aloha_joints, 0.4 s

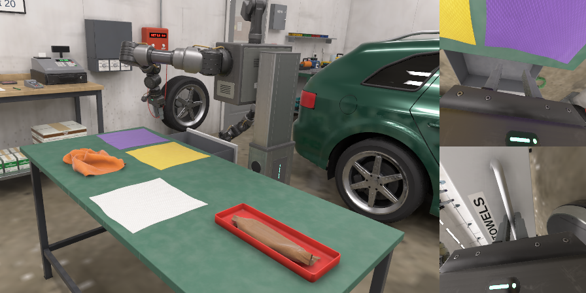R joints 45 25 -114 38 18 63 -36, 486 -158 692, -4 94 -34, 2 -34 -94, 12. L joints 94 38 -111 101 -59 4 62, 529 236 926, 3 -21 -98, 100 0 3, 42. Torso joints 783. Base. Camera -1121 1257 1389, 70 -64 -31, -66 -75 5
[1.649, 0.667, -1.945, 1.767, -1.038, 0.066, 1.089, 0.38, 0.784, 0.430, -1.987, 0.666, 0.307, 1.091, -0.637, 0.11, 0.783, 0.000, 0.000, 0.000]

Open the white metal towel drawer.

[1.650, 0.665, -1.944, 1.769, -1.039, 0.064, 1.093, 0.38, 0.780, 0.448, -1.982, 0.647, 0.306, 1.119, -0.640, 0.00, 0.783, 0.000, 0.000, 0.000]
